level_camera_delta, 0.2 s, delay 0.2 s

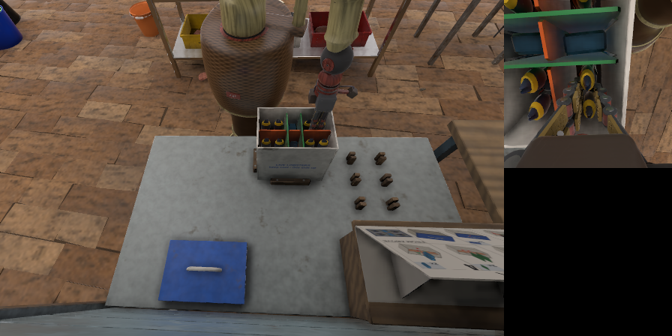R 208 673 540, -1 100 -2, 5 2 100, 18. Base. Camera 821, -3 88 48, 100 4 0

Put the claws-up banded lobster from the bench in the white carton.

R500498500500500500514 B500500500
